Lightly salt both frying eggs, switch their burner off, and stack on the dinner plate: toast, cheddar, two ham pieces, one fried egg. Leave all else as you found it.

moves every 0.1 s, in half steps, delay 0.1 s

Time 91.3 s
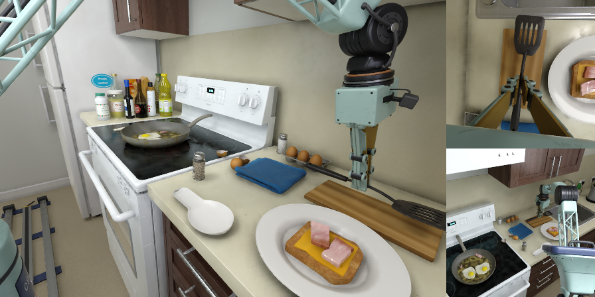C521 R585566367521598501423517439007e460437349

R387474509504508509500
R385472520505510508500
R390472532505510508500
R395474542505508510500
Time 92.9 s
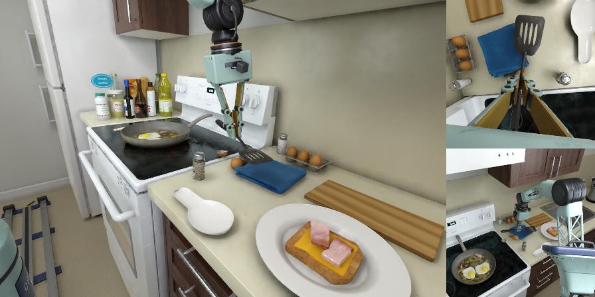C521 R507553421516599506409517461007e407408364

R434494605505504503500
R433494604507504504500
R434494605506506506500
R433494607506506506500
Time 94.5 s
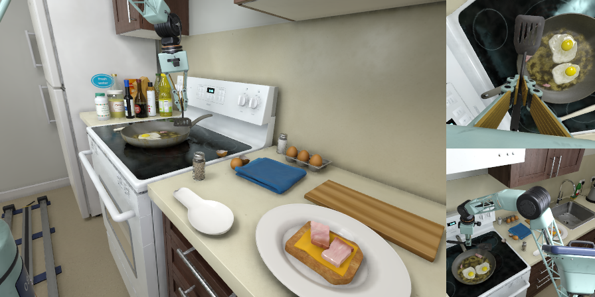C521 R447549510513598512402514486007e388416404

R451506589520514502500
R460504579518510501500
R471502564517506503500
R481500547515504502500
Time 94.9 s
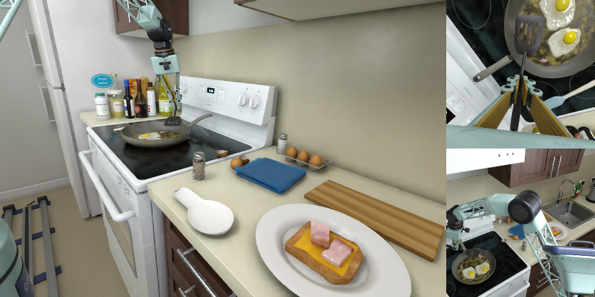C521 R436551529514597520401514499007e384420413

R490498532513504501500
R495498520511502502500
R501498510
hold
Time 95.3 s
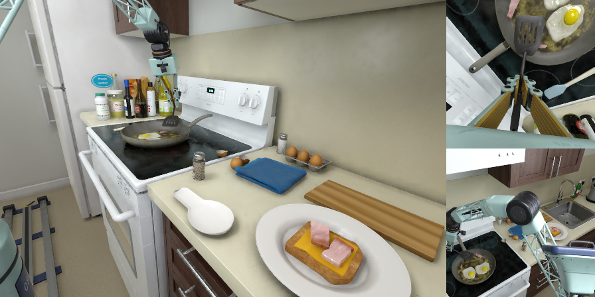C521 R433551536514595528401514503007e383420413

hold
hold
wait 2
R497502501
hold
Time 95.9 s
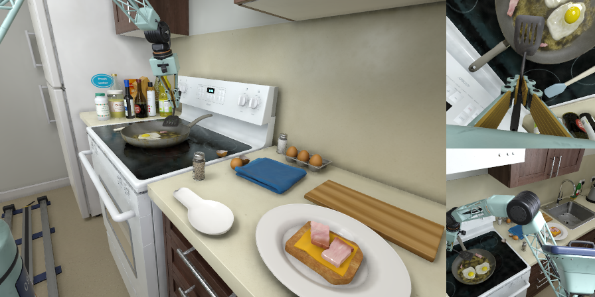C521 R434551537513595529401513503007e383420413

hold
hold
R500516496504500500500
R501534491509500501500
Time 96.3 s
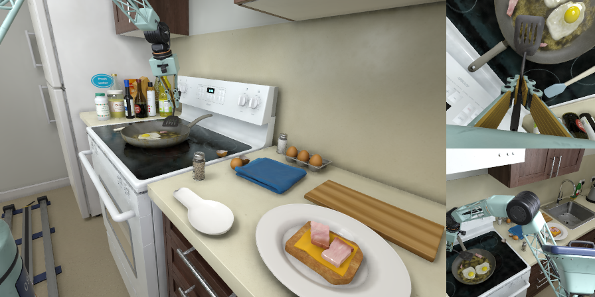C521 R433552537513595529401513503007e383420413

R499544490510500499500
R493544489508500498500
R484534492504500500500
R474520496
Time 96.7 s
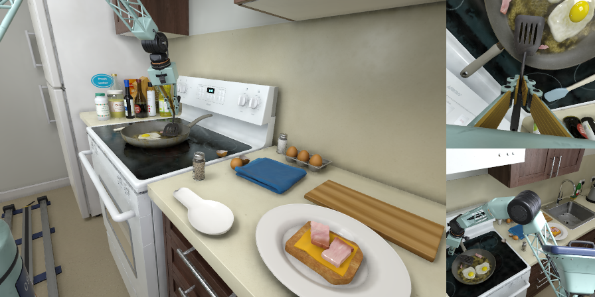C521 R432561535514593535401513504007e384420412

R467508497
R462506498500500500500
R463504496500500500500
R466506494499500502500
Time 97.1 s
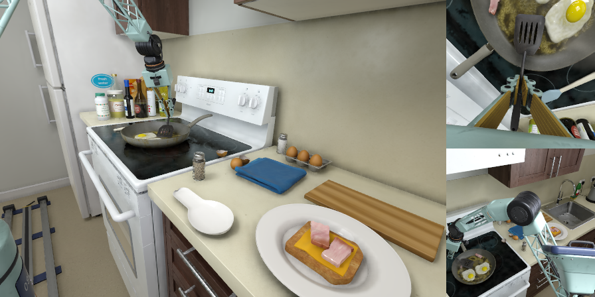C521 R425563534514593534401513503008e381419413

R475508494497500501500
R485508493497500501500
R493506496
R498504499
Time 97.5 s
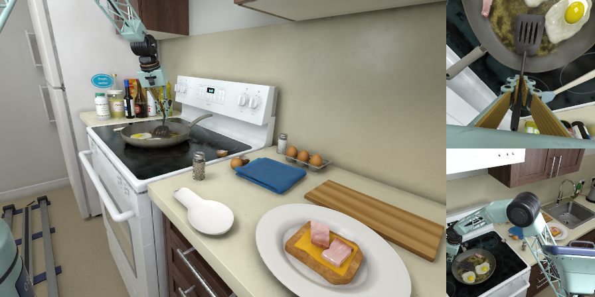C521 R420564532514594531401514502008e378419413

hold
hold
R500502488
R500502477
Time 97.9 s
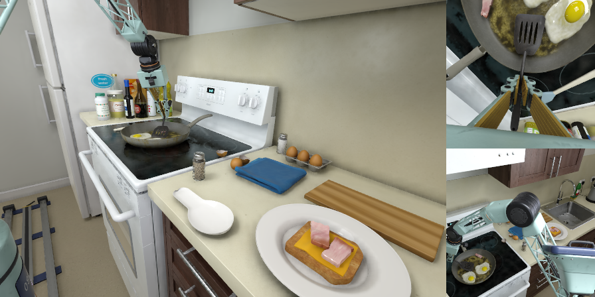C521 R420565532513594531401513502008e378419413

R501502459500500500500
R501504444
R499504439497500501500
R500506437495500501500
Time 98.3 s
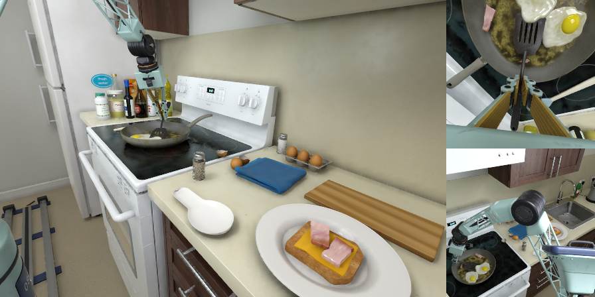C521 R420565522513594531401513502008e377416408

R499512439490500501500
R498514438488500500500
R498512441487500499500
R498510445484498500500
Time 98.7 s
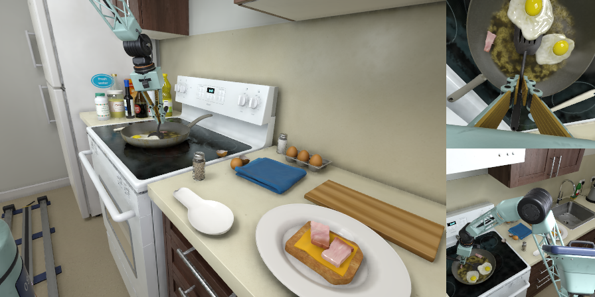C521 R420568508513596525401514501007e377413402

R499500460478498501500
R499490478472500500500
R501474503468500499500
R500464519469500498500
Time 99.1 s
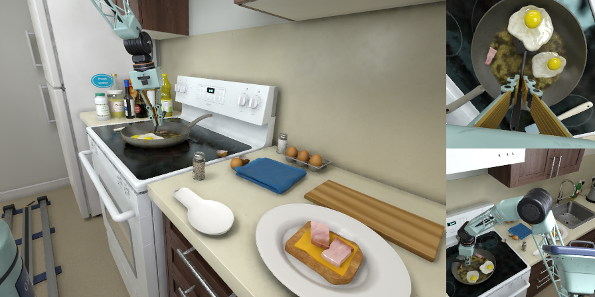C521 R420567501513599510401513498007e377413402

R501468522476500497500
R499476518485500498500
R499486509
hold
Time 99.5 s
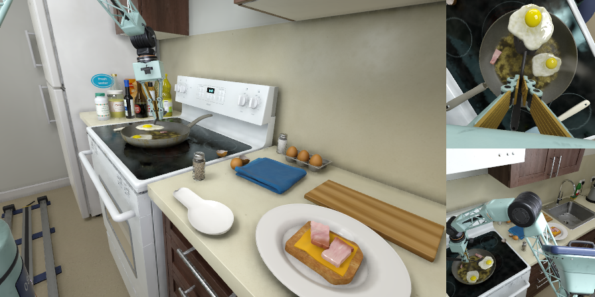C521 R420561505514599495401514495007e377418411

hold
hold
hold
R506496494
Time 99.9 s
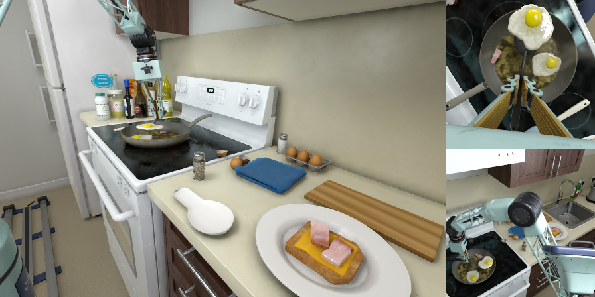C521 R420560505514599495401514495007e376418411

R511492486499498502500
R521486473499496502500
R530482462499494502500
R538478448499492502500
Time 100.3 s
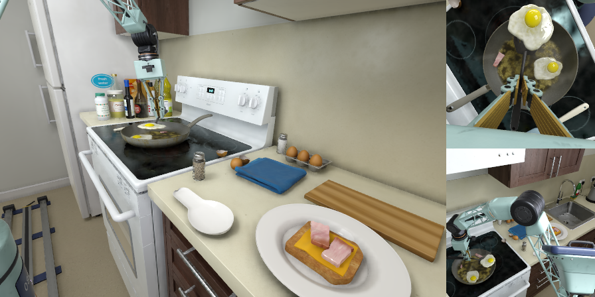C521 R423558500514599495401513493007e377416409

R545476436497490501500
R554474425497490501500
R560476419497488501500
R562478416496488500500
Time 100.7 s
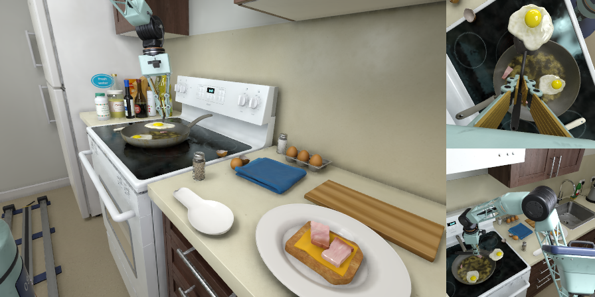C521 R434553486512599497402512485007e380411397

R560482415496488500500
R561488413496488500500
R563492414497488498500
R561496413497486498500
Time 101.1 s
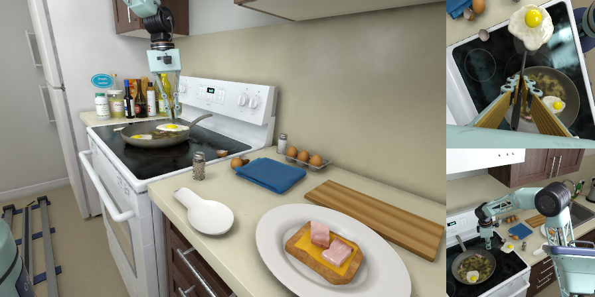C521 R448550467511599498404511475007e383406384

R562496412495486497500
R562496412495488497500
R561498413497488498500
R562498412497488498500
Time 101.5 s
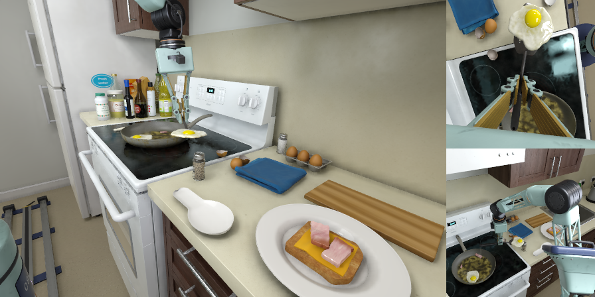C521 R462550448512599499407511465007e386404373

R562500412495488497500
R563502414495488497500
R568502415495488497500
R569504416498490496500
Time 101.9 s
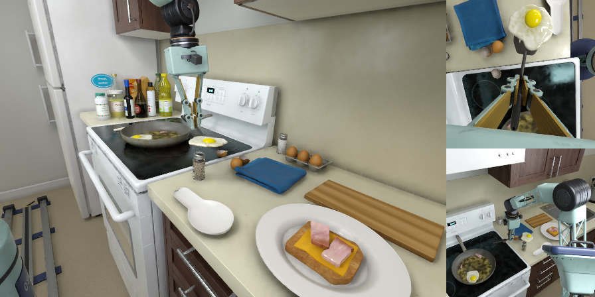C521 R476550429512599501411511456007e389402365

R570506418498490496500
R572508419497490498500
R572510422497492498500
R574512423497494498500
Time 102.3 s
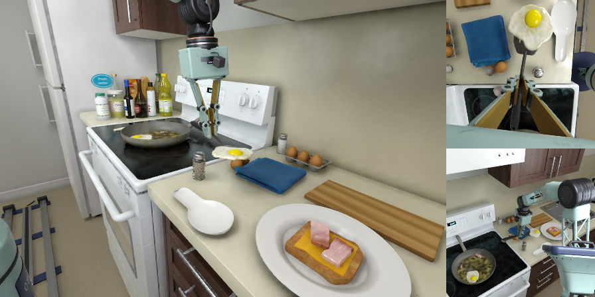C521 R491551411511599503415511449007e395403359

R576512424498494496500
R574516423499494497500
R571518421499494497500
R569524420501496498500
